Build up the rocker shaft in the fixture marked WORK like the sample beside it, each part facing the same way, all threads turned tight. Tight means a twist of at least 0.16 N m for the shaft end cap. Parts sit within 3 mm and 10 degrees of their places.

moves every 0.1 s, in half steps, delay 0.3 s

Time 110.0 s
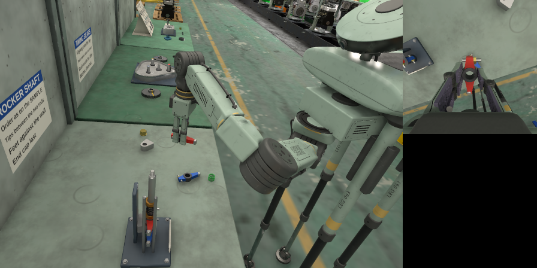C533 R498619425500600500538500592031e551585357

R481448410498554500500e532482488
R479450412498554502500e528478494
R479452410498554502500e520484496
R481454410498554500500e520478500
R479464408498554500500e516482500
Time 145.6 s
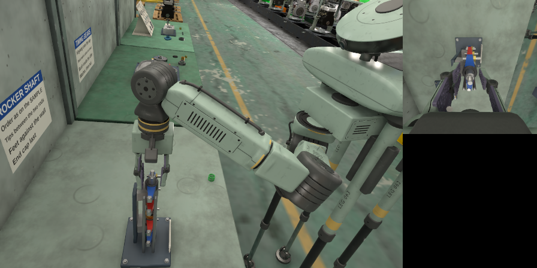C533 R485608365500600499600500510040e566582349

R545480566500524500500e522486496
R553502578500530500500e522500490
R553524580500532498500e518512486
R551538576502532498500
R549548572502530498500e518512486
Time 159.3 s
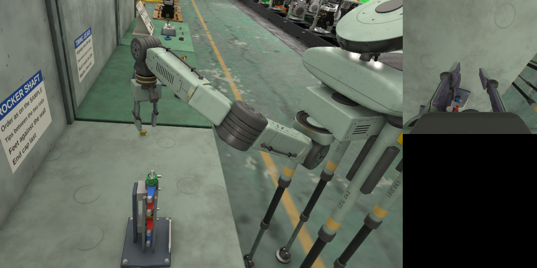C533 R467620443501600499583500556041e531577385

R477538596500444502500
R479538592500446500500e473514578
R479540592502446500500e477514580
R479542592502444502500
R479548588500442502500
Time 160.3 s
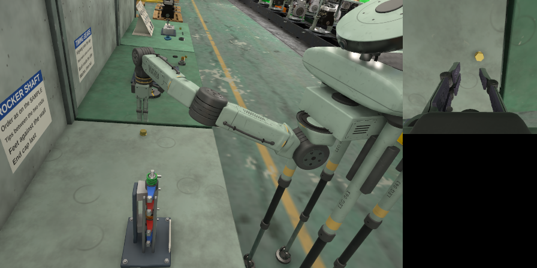C533 R456644493501600499491501600041e516592428

R498522504500488500500
R498514502502492500500
R500508500
R500504498500498500500
hold
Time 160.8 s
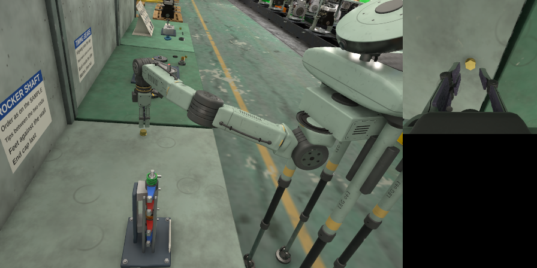C533 R454654497501600500468500595041e515595431

hold
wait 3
R500508500
R500518500
R500528500
R500534500
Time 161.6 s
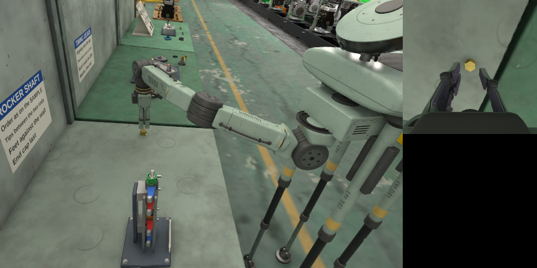C533 R454655497500600500466500594041e515596430

R500534500
R500530500
R500522500
R500514500500500502500
hold
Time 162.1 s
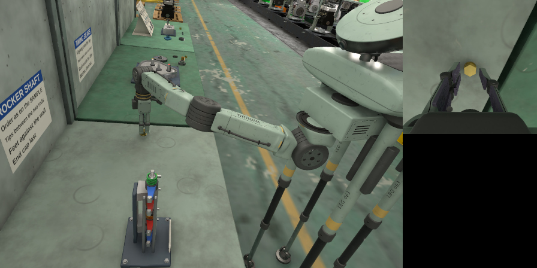C533 R454663497501600500466500594041e514600430

R500504500
Re500494504
hold
hold
hold
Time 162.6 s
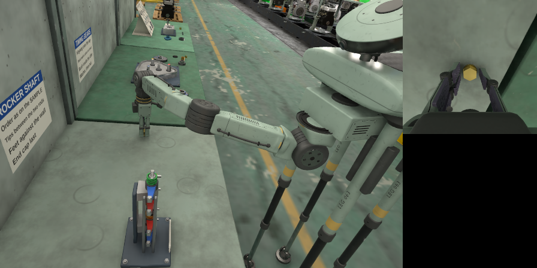C533 R454666497500600500466500594041e514600429

R500498500500500500460
hold
R500500500
hold
hold
hold
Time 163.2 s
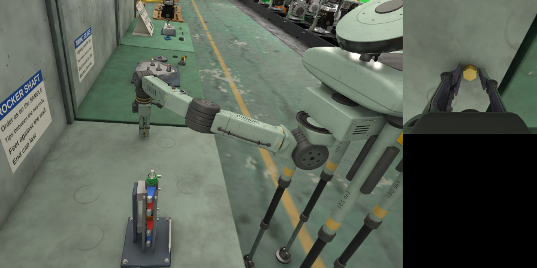C533 R454666497500600500466500594033e514600429

hold
hold
hold
hold
R500486498
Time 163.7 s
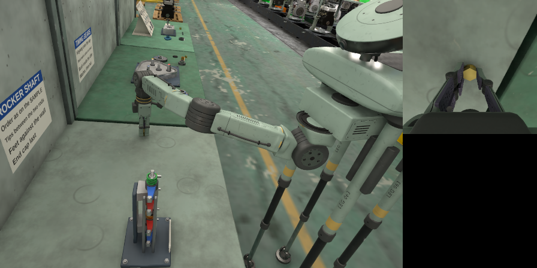C533 R454666497500600500466500594025e514600429

R500468494500498500500
R504448484500494500500
R508440468500490500500
R512440444500482500500e510456444
R517444426500474498500e517452428
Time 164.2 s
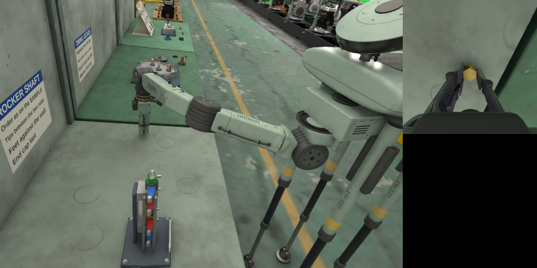C533 R455660496500600500464500593025e514597427

R519448418500472498500e521458422
R521450412500472498500e521472418
R521452412500470498500e523484418
R521454410500470498500e525486422
R521452410498470498500e527494424
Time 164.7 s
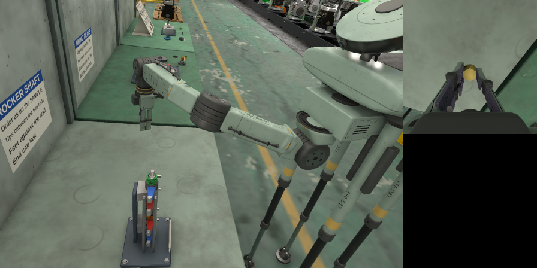C533 R459644476499600500444499583025e519586408

R521452412498470498500
R521454412500470498500
R521452412500470500500
R521452412500472500500
R519454414500472498500
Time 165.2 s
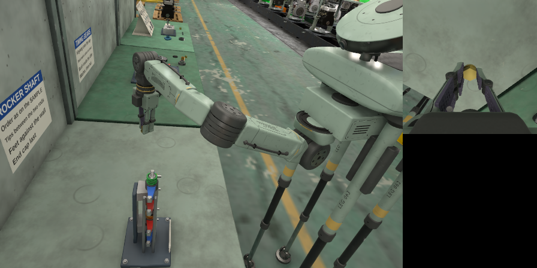C533 R465631452500600500423500564025e527582387

R519454414498470498500e536494452
R519454414498472498500
R521454412500472500500
R521452412500470500500
R521452412498470500500e548476468
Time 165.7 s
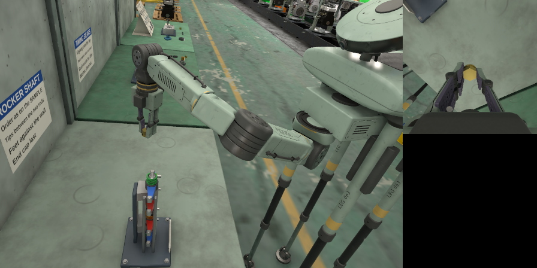C533 R470618428500600500409500540025e538578372

R519454412498470498500e546474474
R519454416500472498500e544478476
R521452414500472500500e542480478
R521454412498472500500e542482482
R521458410498474500500e538484484
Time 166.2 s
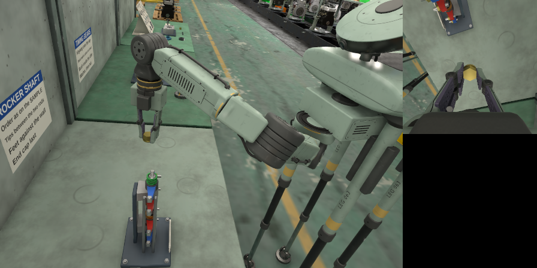C533 R476605403500600500401500513025e552572363

R521468408500478500500e538490482
R521478408500484500500e534494482
R519492420e528502480
R515504438e522506482
R510510454
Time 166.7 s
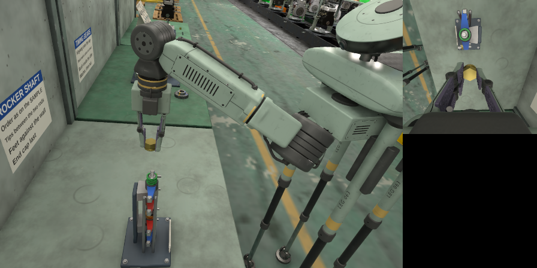C533 R482595378500600500400500491025e563569358

R508510466
R504508478
R502506486
hold
R500500498
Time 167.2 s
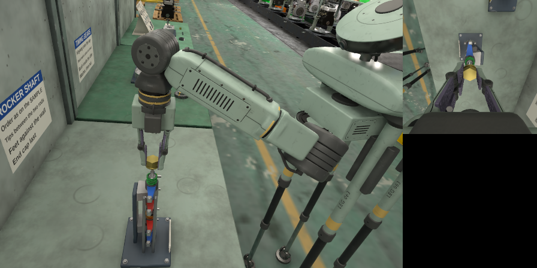C533 R485597366500600500400500491025e567571354

hold
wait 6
R500504500
R500508500
R500510500
R500508500
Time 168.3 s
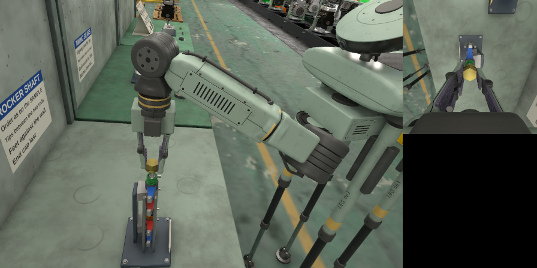C533 R485598365500600500400500491025e567572353

R500508500
R500510500
R500510500
R500508500
R498506500
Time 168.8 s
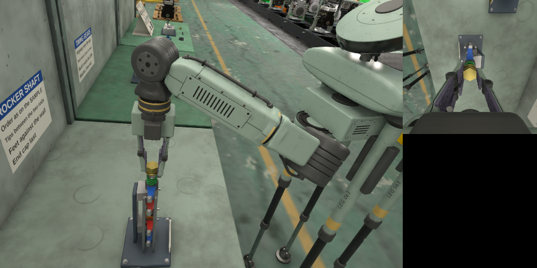C533 R485600365500600500400500490025e568573352

hold
hold
R498504500500520500500
R498504500500546500500e498508496
R498504500500572500500
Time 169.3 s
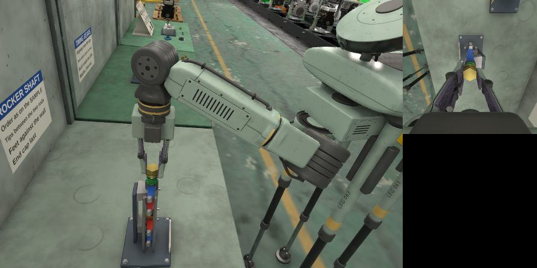C533 R485601365500600499400500490025e567573352

R498504500500592500500e492520492
R498504500500602500500
R498504500500604500500e490520494
R498504500500604500500
R498504500500604500500e500506498
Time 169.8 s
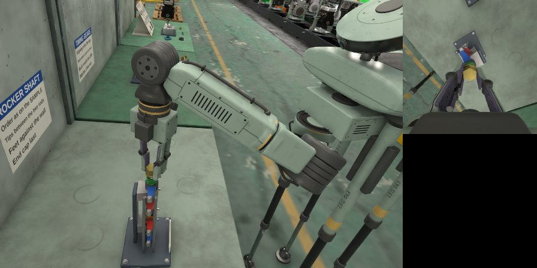C533 R485601365500600499417500556025e566578351

R498504500500604498500e502494502
R498504500500602498500
R498504500500602500500e500502500
R498504500500604500500e504492502
R498504500500602500500
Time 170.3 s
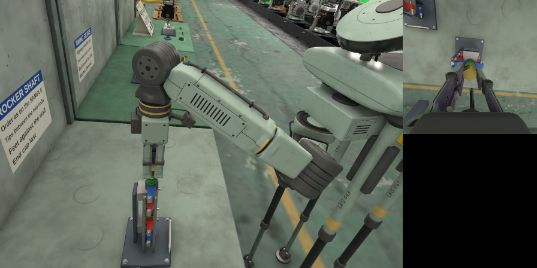C533 R485601365500600499499501600025e565580350

R498504500500604500500e494506498
R498504500500602498500e502494502
R498504500500604500500e500498500
R498504500500604500500e498506498
R498504500500602500500e500496502
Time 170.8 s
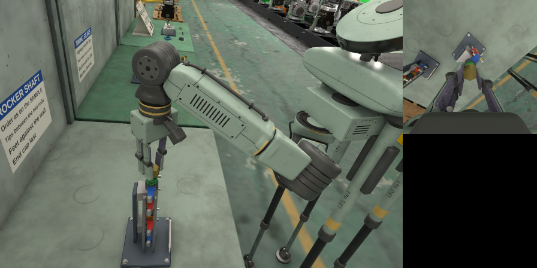C533 R485601365500600500582500557025e565579350

R498504500500602500500e500500500
R498502500500604498500
R498502500500604498500e492512498
R498502500500602500500e496502500
R498502500500602500500e500500500
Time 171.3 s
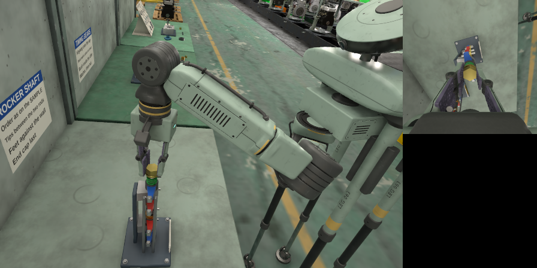C533 R485601365500600500593500464025e564581350

R498502500500598500500e498500500
R498502500500580500500e500500500
R498502500500558500500
R498502500500530500500
R498502500500512500500
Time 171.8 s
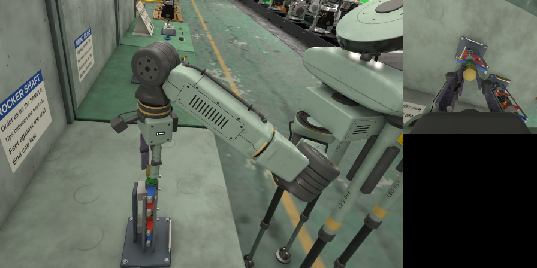C533 R485602365500600500530500405025e564581350

hold
hold
R498502500500500500510
hold
R500502500
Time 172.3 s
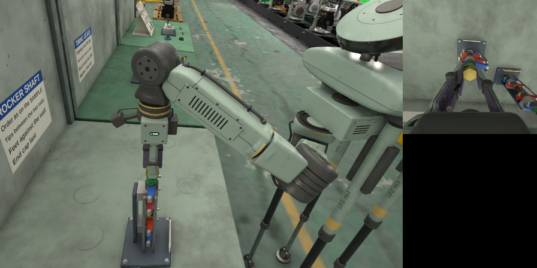C533 R485602365500600500516500401025e564582350

hold
R500500500500496500500
R500500500500474500500e504490502
R500500500500450500500
R500500500500420500500e510482504
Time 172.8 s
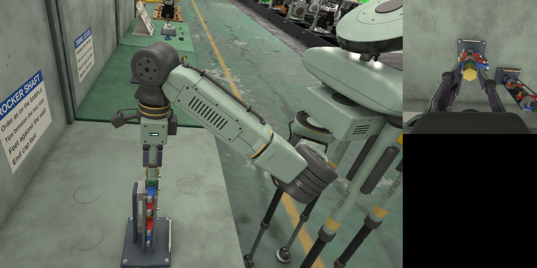C533 R485602365500600500518500402036e564582350

R500500500500398500500
R500500500500386500500e512476506
R500500500500386500500
R500500500500386500500e514474508
R500500500500386500500
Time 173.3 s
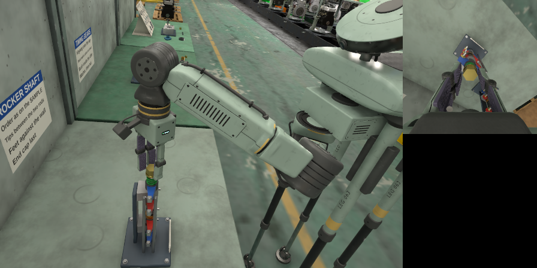C533 R485602365500600500582500443036e566577351

R500498500500386500500e514472512
R500500500500388500500e508486506
R502498498498386500500
R500500498500386500500e504496502
R500500500500386502500e500504498
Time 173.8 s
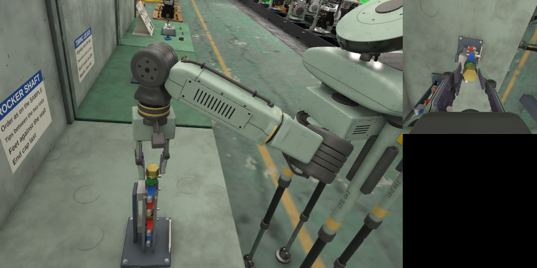C533 R485602365500600500588500547036e569571353

R500500500500384502500
R500500500500384500500e498502498
R500500502500386500500
R498502502500386500500e496504500
R500500500500386500500
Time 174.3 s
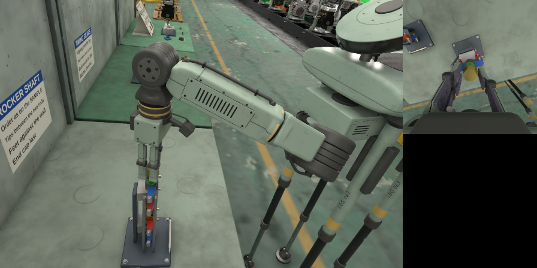C533 R485602365500600500500500600036e569570353

R500500498500386500500e498502500
R500498498500384500500
R500500500500384500500e498504498
R500500500498388500500
R500502500500384500500e500502498
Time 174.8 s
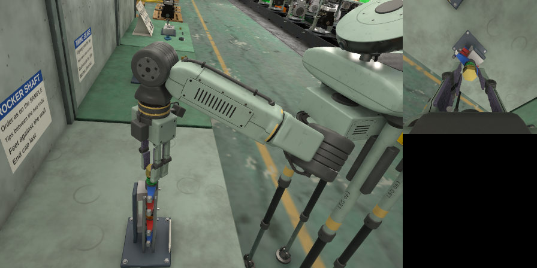C533 R485602365500600500411500545036e569570354

R500500500500390502500
R500500500500408500500
R500500500500436500500
R500500502500466500500
hold
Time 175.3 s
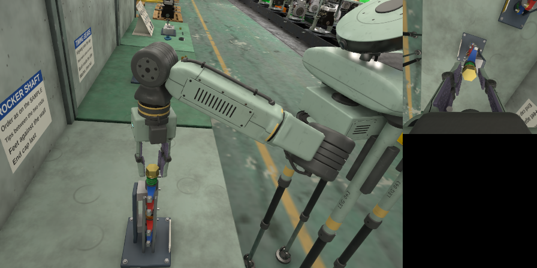C533 R485602365501600500414500449036e569569354

hold
R500500500500500500464
hold
hold
hold
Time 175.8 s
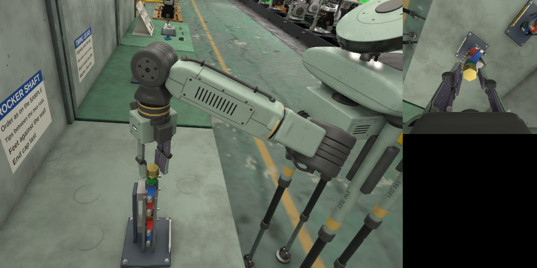C533 R485602365501600500423500436035e570568354

hold
hold
hold
hold
R500502498500504500500
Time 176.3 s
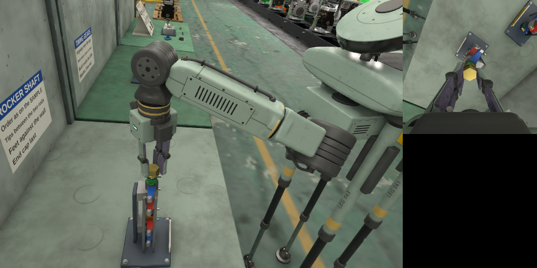C533 R485602365500600500423500436026e570568354

R500502498500524500500
R500502498500546500500
R500502500500572500500
R500502500500594500500e492520492
R500502498500606500500
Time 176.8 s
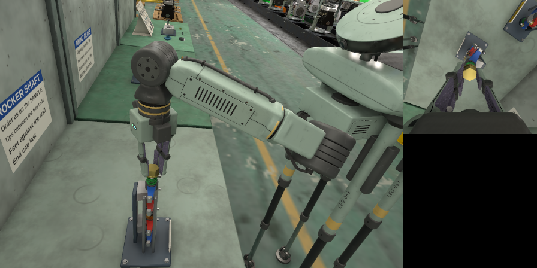C533 R485602365500600500413500451025e569570353

R500502498500606500500
R498502498500606500500e490522492
R498502498500602500500
R498502498500574500500
R498502498500550500500
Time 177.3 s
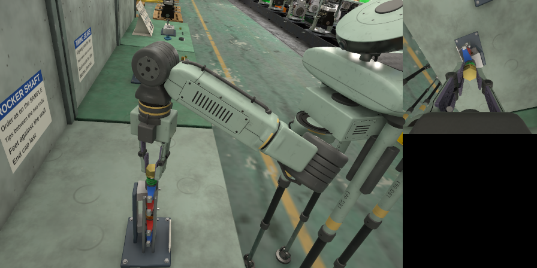C533 R485602365500600499410500543025e567576351

R498502498500538500500e496504500
R498502498500534498500
R498502498500536500500
R498502500500540500500
R498502500500564500500e502496500
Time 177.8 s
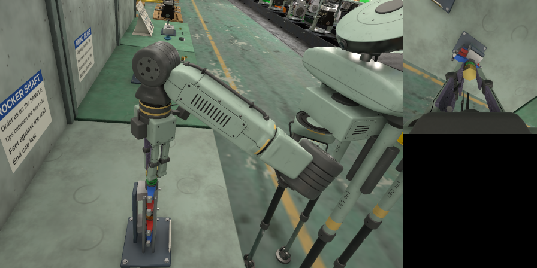C533 R485602365500600500442500581025e565579350

R498502500500590500500e506488502
R498502500500602500500
R498502500500604500500e500500500
R498502500500606500500e504492502
R498502500500606500500
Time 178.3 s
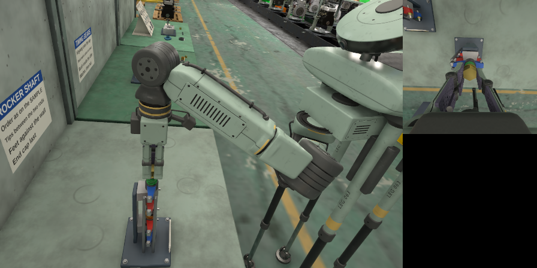C533 R485602365500600500507500600025e565580350

R498502500500606500500e498500500
R498502500500606500500e504492502
R498502500500604500500
R498502500500606500500e498500500
R498502502500606500500e502492502
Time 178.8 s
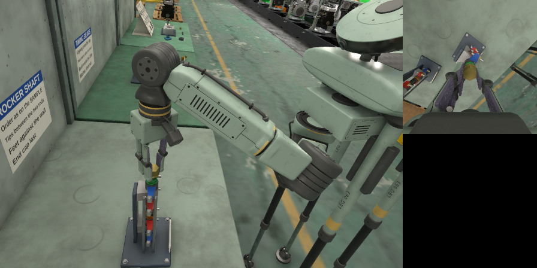C533 R485602365500600500587500549025e565579350

R498502502500606498500e498502500
R498502502500606498500e496500502
R500502500500606500500e502498500
R500502500500606500500e496502500
R500502500500602498500
